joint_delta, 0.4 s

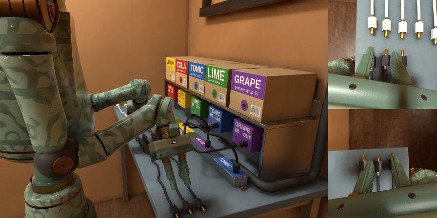R joints 3 1 -18 108 22 -142 143, 351 -260 892, 8 -53 -84, -99 -17 1, 31. L joints 4 4 -21 108 29 -146 149, 354 254 894, 9 53 -84, 98 -18 0, 31. Torso joints 438. Base. Camera 149 -747 1253, 29 91 -28, 95 -31 -1

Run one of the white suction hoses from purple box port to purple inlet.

R501499499498499499501500 L501501500498500502499500 B502552500
